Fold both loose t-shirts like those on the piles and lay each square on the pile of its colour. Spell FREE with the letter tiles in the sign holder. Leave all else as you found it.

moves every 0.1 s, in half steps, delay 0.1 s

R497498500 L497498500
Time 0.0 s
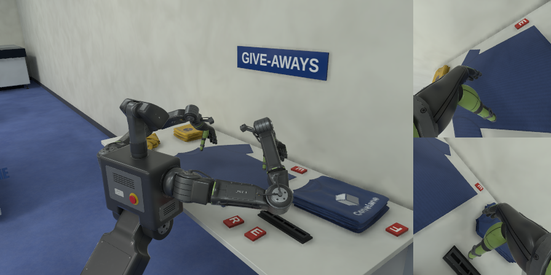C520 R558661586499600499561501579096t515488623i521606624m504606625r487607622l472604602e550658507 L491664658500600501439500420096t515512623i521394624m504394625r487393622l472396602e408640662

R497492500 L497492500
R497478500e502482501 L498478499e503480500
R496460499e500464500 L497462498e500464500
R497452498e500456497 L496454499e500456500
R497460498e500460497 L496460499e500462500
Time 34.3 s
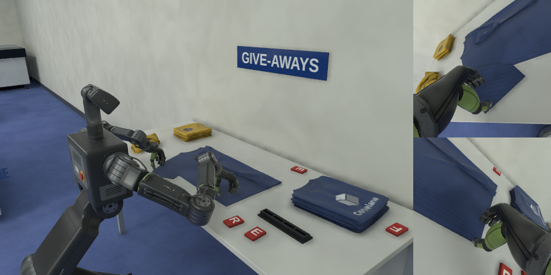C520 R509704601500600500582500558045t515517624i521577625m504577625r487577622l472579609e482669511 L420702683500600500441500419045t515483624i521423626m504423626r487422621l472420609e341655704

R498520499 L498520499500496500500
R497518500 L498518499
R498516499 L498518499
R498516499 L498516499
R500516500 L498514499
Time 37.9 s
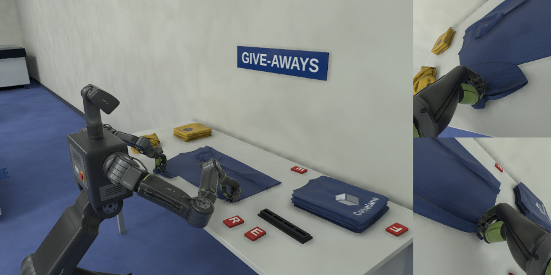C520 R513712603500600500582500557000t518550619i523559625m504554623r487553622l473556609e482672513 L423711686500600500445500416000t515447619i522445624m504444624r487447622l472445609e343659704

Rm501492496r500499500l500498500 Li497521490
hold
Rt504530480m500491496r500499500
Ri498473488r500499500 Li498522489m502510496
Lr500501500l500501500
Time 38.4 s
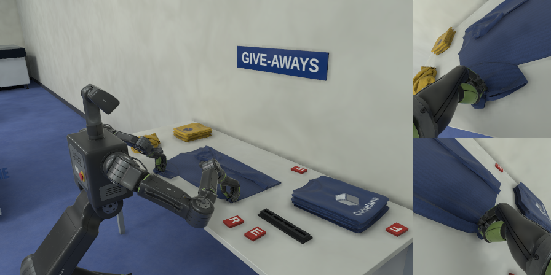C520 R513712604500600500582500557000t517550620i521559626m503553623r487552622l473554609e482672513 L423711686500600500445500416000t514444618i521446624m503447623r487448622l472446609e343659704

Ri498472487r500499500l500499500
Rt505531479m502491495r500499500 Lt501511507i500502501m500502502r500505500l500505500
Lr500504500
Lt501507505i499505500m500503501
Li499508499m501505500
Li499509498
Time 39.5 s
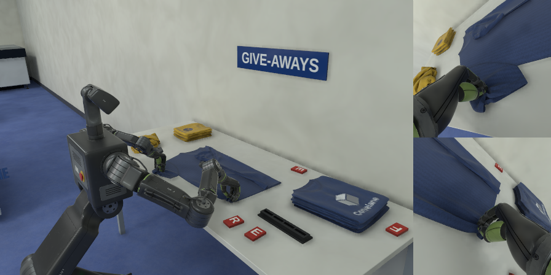C520 R513712603500600500582500557000t518550620i522559626m505553624r487551622l472553609e482672513 L423711687500600500445501416000t514447622i522446627m504451626r487453622l472451609e343659704

R501484498 L507456508500506500500t507463474
R502482497 L508458506
L505472504500502500500
R498494499 Lt501511502i498502499m500499499r500496500l500496500
hold
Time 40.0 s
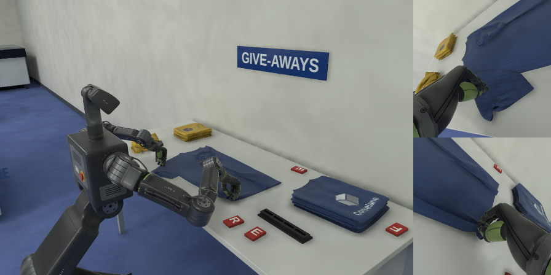C520 R514709603500600500582500557000t518550620i522559626m505553624r487551622l472553609e482671513 L425702688500600501443500418000t514446622i523448626m504451626r487453622l472451609e343655705

R498498499 L498498499m500499499
Lt502485492i498516494m500505497
Lt503481490i499517493m500506497
Lt502491495i499511496m500503498
Lt500501499i497503499m500501499 B502500500
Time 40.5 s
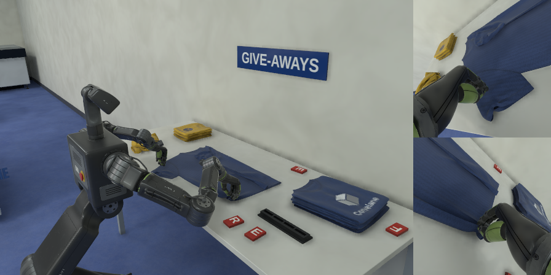C520 R514709603500600500582500557000t518550620i522559626m505553624r487551622l472553609e482671513 L425702688500600500443500418000t514448621i525450626m503451625r487449622l472448609e343655705

Lt499509502i497496501m500499500 B511500500
Lt499508502 B525500500
Li500499501 B537500500
Lt499507502i501498501 B544500500
Lm501499501 B544500500
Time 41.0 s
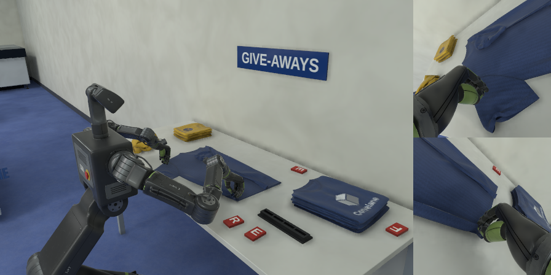C520 R520709608500600500582500557000t518550620i522559626m505553624r487551622l472553609e490671519 L432701693501600501443501418000t514448619i522451625m503451625r487449622l472448609e351655710

Lt498507502i501498501 B536500500
Li501497501m500499501 B522500500
Lt497507501i501497501
Lt497507501i501497501
Lt497507501i502497501
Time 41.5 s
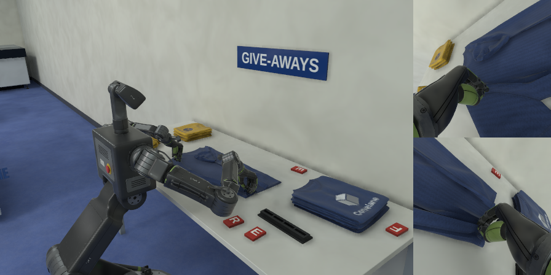C520 R535710618500600500582500557000t518550620i522559626m505553624r487551622l472553609e503671527 L446702703500600500443500418000t514449618i524451625m503451625r487449622l472448609e363655719

Li502496501
Lt496507501
hold
hold
hold
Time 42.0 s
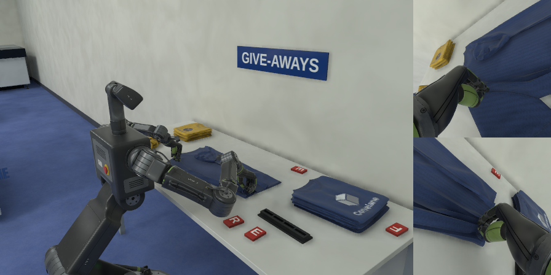C520 R534710617500600500582500557000t518550620i522559626m505553624r487551622l472553609e502671527 L446702703500600500443500418000t514451617i524452625m503452624r487449622l472448609e363655719

hold
hold
Lm500498501
B497500500
B486500500
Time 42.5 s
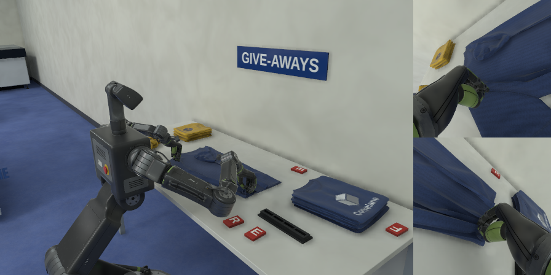C520 R534710617500600500582500557000t518550620i522559626m505553624r487551622l472553609e502671527 L445702702500600500443500418000t514451617i524452625m503452624r487449622l472448609e363655719

B471500500
B457500500
B451500499
B454500499
B465501500
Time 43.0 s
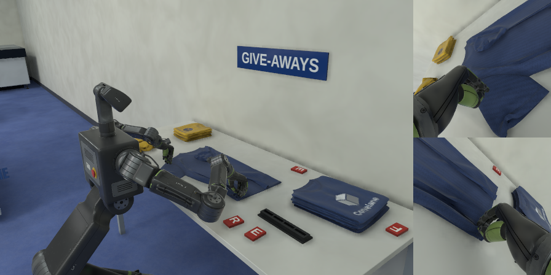C520 R520709607500600500582500557000t518550620i522559626m505553624r487551622l472553609e489671517 L431701692500600501442501418000t514451617i524452625m503452624r487449622l472448609e350655709

B482501500
hold
hold
hold
hold
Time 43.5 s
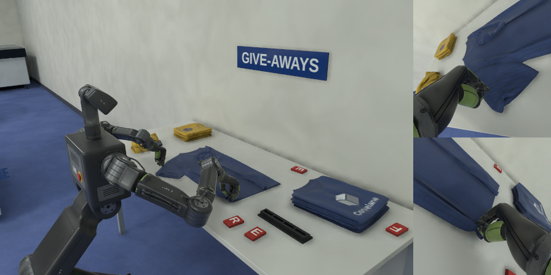C520 R513710603500600500582500557000t518550620i522559626m505553624r487551622l472553609e481671513 L425702688500600500442500418000t514451617i524452625m503452624r487449622l472448609e343655704

hold
hold
hold
hold
hold
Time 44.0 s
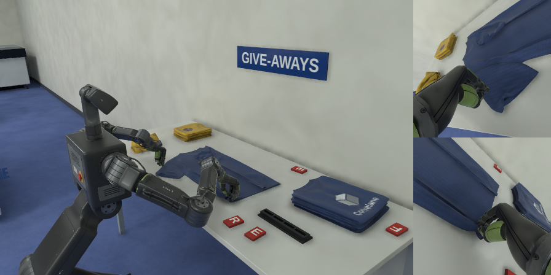C520 R512709602500600500582500557000t518550620i522559626m505553624r487551622l472553609e481671513 L424702688500600500442500418000t514451617i524452625m503452624r487449622l472448609e342655704

hold
L500498497i502495501
L504498498t496508502i502493502m500497501r500499500l500498500
L506500499t496513503i502490502m499493501r500495500l500495500
L506500499t496519503i503486503m500488501r500491500l500494500
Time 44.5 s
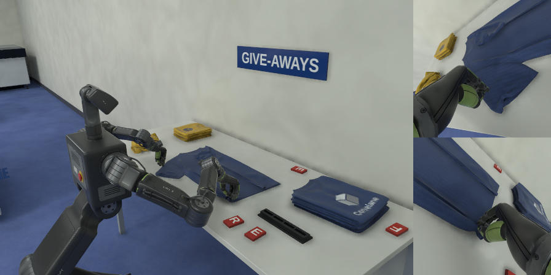C520 R512709602500600500582500557000t518550620i522559626m505553624r487551622l472553609e481671513 L425702688500600500442500418000t514451617i524452625m503452624r487449622l472447609e343655704

L504500498t496520503i502484502m500487501r500491500l500492500
L504500498t499511502i500488502m501491500r500493500l500493500
L503502500t501506502i499488502m501493501r500493500l500492500
L503502500t502504502i498492499m500494500r500493500l500492500
L504502498t502503502i499493499m500495500l500493500
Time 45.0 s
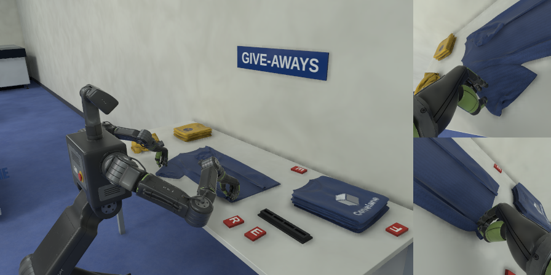C520 R512709602500600500582500557000t518550620i522559626m505553624r487551622l472553609e481671513 L426702688500600500442500418022t511473621i525436629m504437625r487437621l472436609e345656704

L504502498t502502501i498497498m500496500r500497500
L504502498t502503501i499496498m500495500r500496500l500496500
L503504500t501504501i499495499m500495500r500494500l500495500
L501504498t501504501i499495499m500495500l500495500
L501504498t501506500i499495499m500494500r500494500l500494500
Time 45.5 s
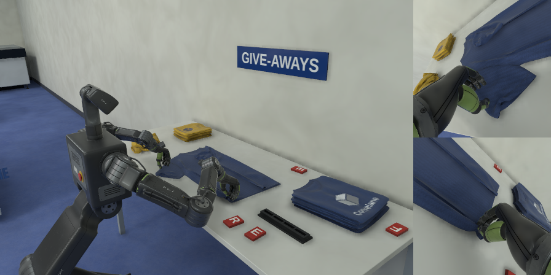C520 R512710602500600500582500557000t518550620i522559626m505553624r487551622l472553609e481671513 L428704687500600500442500418035t514478623i523428626m504429625r487428622l472427609e346657704

L503504500t501504500m500496500
L502504501t501505501i499495500m500495500r500495500l501495500
L500504500i499497500
L500506497t500505501i499495500m500495500r500495500l500495500
L500506497t500503500i500497500
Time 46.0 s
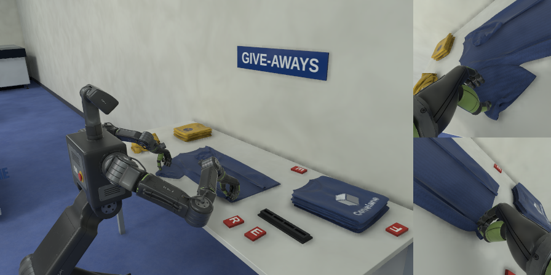C520 R512710602500600500582500557000t518550620i522559626m505553624r487551622l472553609e481671513 L428705688500600500442500418050t515485624i521421626m504421625r487421622l473418610e346657704

L500506500
L500508500
L500510500
L500512500
L498514499
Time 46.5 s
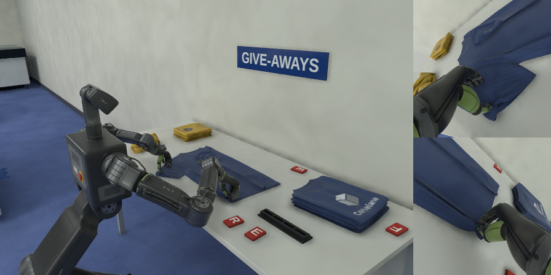C520 R512709602500600500582500557000t518550620i522559626m505553624r487551622l472553609e481671513 L429708688500600500442500418056t515488624i521418626m504418625r487417621l472415610e347659704

L498516499
L500514500
L498508499
L497506498i500499500
hold
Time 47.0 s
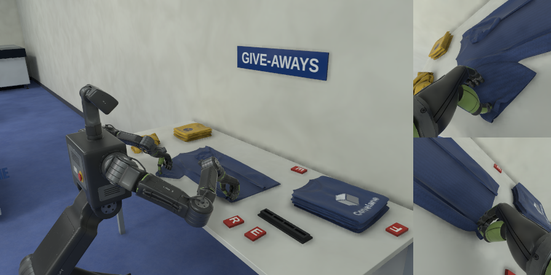C520 R512709602500600500582500557000t518550620i522559626m505553624r487551622l472553609e481671513 L429711688500600501442501418056t514489624i521419625m504418625r487417621l472415610e346660703

L498506499t501500500i500499500
Lt501499500i500501500r500504500l500505500
Lt501491500i500504500m500502500r500506500l500506500
L497506498t501483498i500508499m500504500
Lt502478497i500511499m500505500r500503500l500502500
Lt502481497i500511499m500507500r500504500l500504500
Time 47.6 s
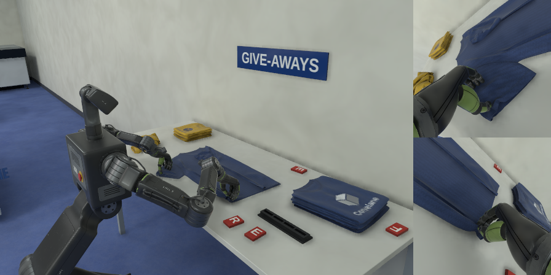C520 R512709602500600500582500557000t518550620i522559626m505553624r487551622l472553609e481671513 L429711688500600501442501418047t515482624i521422625m504420625r487423622l472421610e347660703

L495504496t501492499m500506500r500506500l500506500
Lt500500501m500505500r500507500l500507500
Lt499504501i500501500
L496504495t499508502i500498501m500500501r500499500l500499500
Lt499512502i500495501m500497501r500495500l500495500
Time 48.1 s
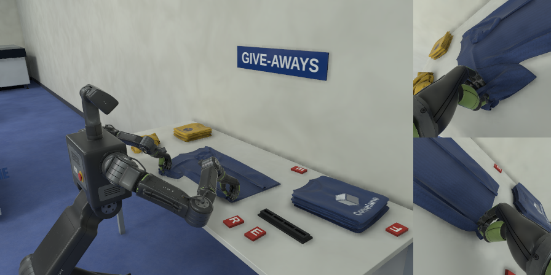C520 R512709602500600500582500557000t518550620i522559626m505553624r487551622l472553609e481671513 L429711688501600501442501418023t516467622i521431624m504428624r487431622l472429610e346660703

L495504496t499512502i500494501r500494500l500494500
Lt500511501i500494501m500497501
Lt500509501i500495501m500497501
Lt500508500i500496500
Li501496500
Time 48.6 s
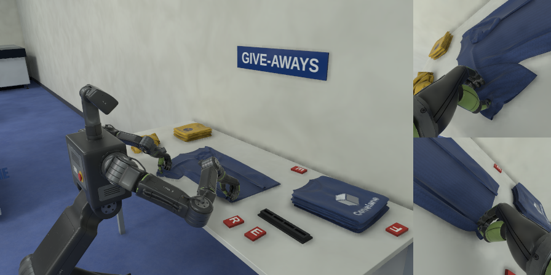C520 R512710602500600500582500557000t518550620i522559626m505553624r487551622l472553609e481671513 L429711687501600501442501418040t515481624i521426626m504426625r487424622l472423610e346660703

L497506498t500496500i500502500m500501500r500507500l501507500
Lt501485498i500508499m500503499
Lt502475495i500513498m500506499
Lt503472492i500515497m500507499
L495504496t502480494i500512497m500507499r500503500l500502500
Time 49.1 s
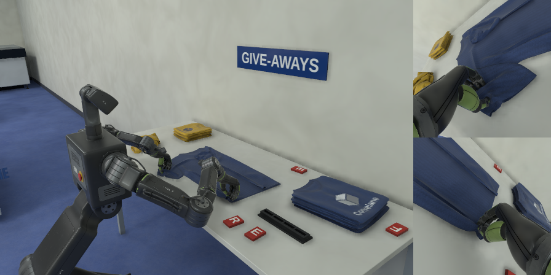C520 R512710602500600500582500557000t518550620i522559626m505553624r487551622l472553609e481671513 L429711687501600501442501418025t516470622i521431624m504428624r487431622l473429610e347660703

Lt500494499i500506499r500505500l500505500
L495502496t499504502i500502500r500506500l500506500
L495502496t499507503i500501501m500501501l500505500
L495502496t499507503r500503500l500503500
L495502496t499506503i500499501r500502500l500502500
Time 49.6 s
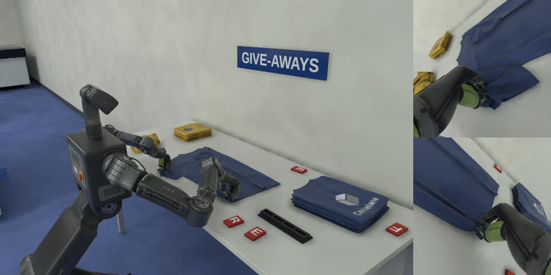C520 R512709602500600500582500557000t518550620i522559626m505553624r487551622l472553609e481671513 L429712687501600501442501418006t517458620i521439624m504435623r487437622l473435610e346660703

Lt499505502m500500501r500502500l500502500
L495504496t500499500i500502500m500502500r500502500
L495504496t500495499i500504499
L495504496t501487496i499508498m500504499l500501500
L495504496t502482492i499511496m500506498r500501500l500502500
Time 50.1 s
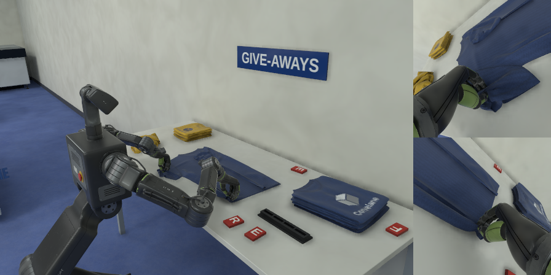C520 R512710602500600500582500557000t518550620i522559626m505553624r487551622l472553609e481671513 L428711687501600501442501418008t516461622i521440624m504437624r487440622l473438610e346660703

Lt504474486i499516494m501509497r500502500
L495502496r500502500l500502500
Lt505471483i499520492m500508498r500502500
L495504496t505470481i499522490m500508497r500502500l500502500
L495504496499500502500t506469481i501523490m500509497r500503500l500502500
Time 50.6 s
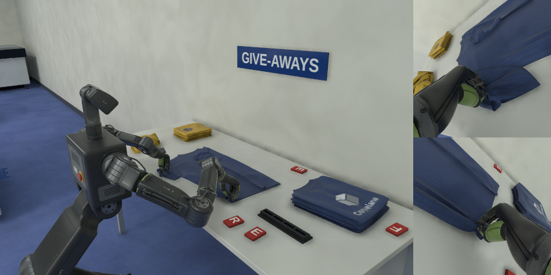C520 R512709602500600500582500557000t518550620i522559626m505553624r487551622l472553609e481671513 L428711686501600501442501418000t515455621i518441624m504443623r487443622l472441610e346660703

L495504496t507468480i501524490l500503500
L495504496m501510496r500502500
Lt506468480i496523490m501511496r500502500l500502500
Li497524489r500502500
Lt506467479r500502500l500502500
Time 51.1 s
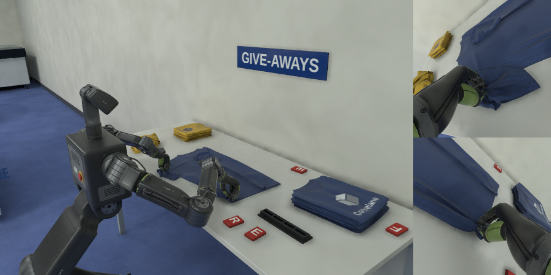C520 R513710602500600500582500557000t518550620i522559626m505553624r487551622l472553609e481671513 L428711686501600501442501418000t515454621i522443625m504444624r487446622l472445610e346660703

Li497525488m501512495r500502500
Lt507466478l500502500
Li497526488
L497504498r500501500
L497500498m500512494
R498496499 L497494498t506465477r500501500l500501500
R498494499 L497486500i497526487
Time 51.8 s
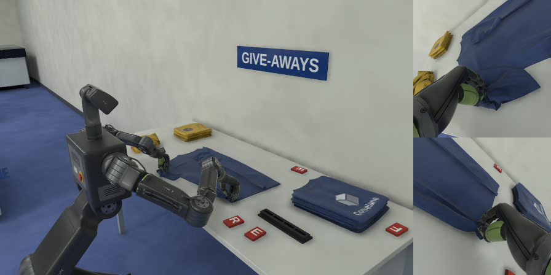C520 R513710602500600500582500557000t518550620i522559626m505553624r487551622l472553609e481671513 L428711686500600500442500418000t515454621i523443626m504444625r487449622l472447610e346660703

R500492500 L500480503
R501492498 L502476504i497526487m502512494
R501492498 L504474505
R501492498 L505472506
R502490501 L504472508
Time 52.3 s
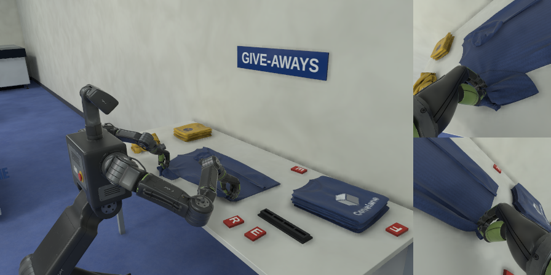C520 R513708602500600500582500557000t518550620i522559626m505553624r487551622l472553609e481671513 L428706687500600500442500418000t515453621i522443626m504444625r487450622l472448610e346658704

R502490501 L506468509500502500500
R503488500 L509464512500506500500
R504486501 L512460514500506500500
R506486502 L514458518500506500500
R506488502 L517458517500506500500
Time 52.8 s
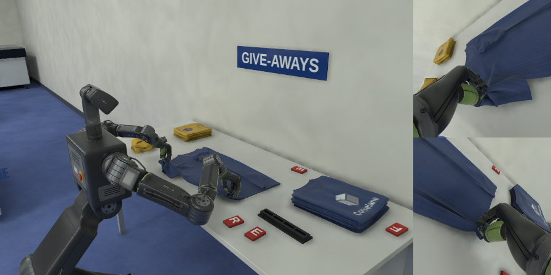C520 R514705603500600500582500557000t518550620i522559626m505553624r487551622l472553609e482670513 L431697690500600500440500420000t515453621i522444626m505444625r487450622l472448610e347654704

R506488502 L519460519500506500500
R506486502 L520462520501508498500
R506488502 L522466521501508498500
R505490504 L523468519500506500500
R505490504 L525470521500506500500
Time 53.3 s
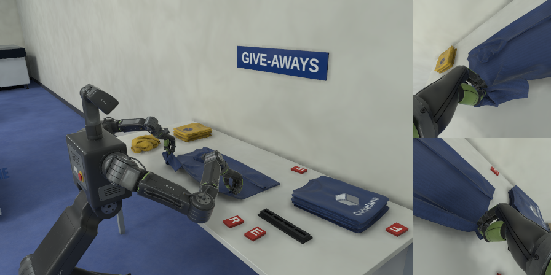C520 R516703603500600500582500557000t518550620i522559626m505553624r487551622l472553609e483669515 L437687696500600500435500424000t515453621i522444626m505444625r487450622l472448610e349651705

R508488503 L528472523501508498500
R508488503 L529474524501508498500
R506490505 L531474525500506500500
R508492503 L529476524500506500500
R506494502 L518486513
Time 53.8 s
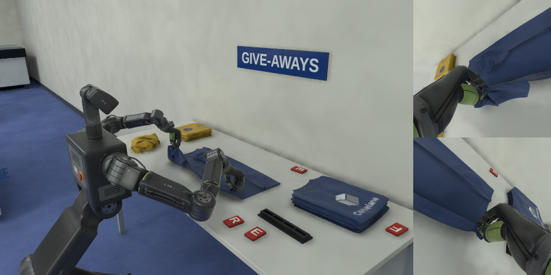C520 R519701605500600500582500557000t518550620i522559626m505553624r487551622l472553609e484668517 L445680703500600500430500429000t515453621i522444626m505444625r487450622l472448610e355648705

L505494504
hold
hold
hold
hold
hold
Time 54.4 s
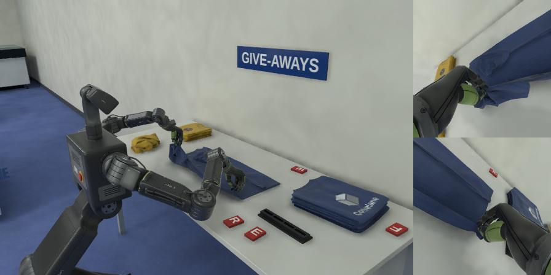C520 R519700605500600500582500557000t518550620i522559626m505553624r487551622l472553609e484668517 L447679704500600500429500430000t515453621i522444626m505444625r487450622l472448610e356648705

hold
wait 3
B501500500
B508500500
R498498499 B521500500
B534500500
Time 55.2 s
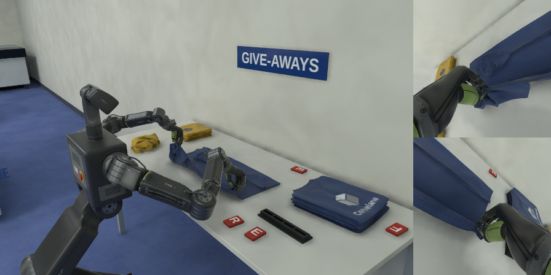C520 R520700606500600500582500557000t518550620i522559626m505553624r487551622l472553609e485668518 L448679705500600501429501429000t515453621i522444626m505444625r487450622l472448610e357648706

B541500500
B541500500
B534500500
B522500500
hold
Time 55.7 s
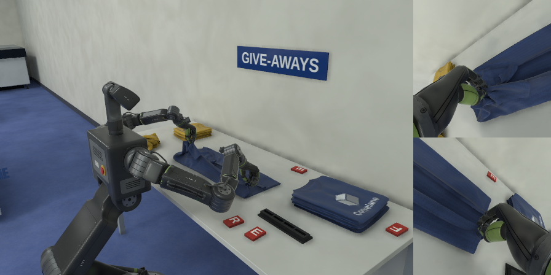C520 R538701618499600499582501557000t518550620i522559626m505553624r487551622l472553609e501668529 L466680717499600500429499430000t515453621i522444626m505444625r487450622l472448610e373648717

hold
Lm500513494
hold
hold
Lr500501500
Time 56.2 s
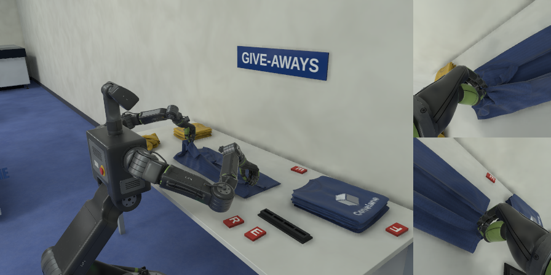C520 R537700618500600500582500557000t518550620i522559626m505553624r487551622l472553609e502667530 L465679717500600500429500429000t514453621i522444626m503444625r487450622l472448610e375648718

hold
hold
hold
hold
hold
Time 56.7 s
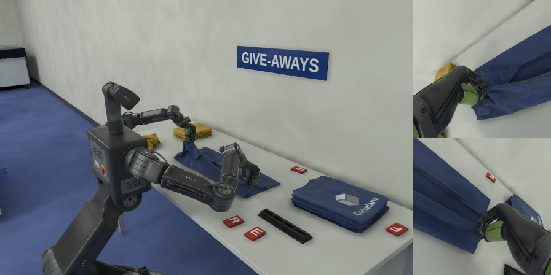C520 R538700618500600500582500557000t518550620i522559626m505553624r487551622l472553609e502667530 L465679717500600500429500429000t514453621i522444626m503444625r487451622l472448610e375648718

hold
hold
hold
R500500500499500502500 L511506508500502500500
R503502502498500503500 L526512519499506502500
R505504504498500503500 L532516524499508502500
